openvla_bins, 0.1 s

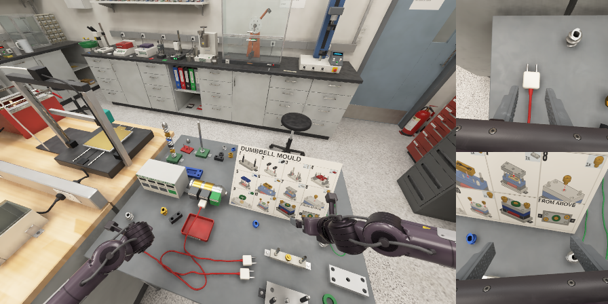R 294 251 617, 2 24 97, 100 3 -3, 110. L -355 339 637, -49 47 73, 40 -63 67, 39. Base. Camera 757, 0 -73 -68

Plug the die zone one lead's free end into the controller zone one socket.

128 128 128 128 128 128 255 123 132 135 128 127 127 90 128 128 128
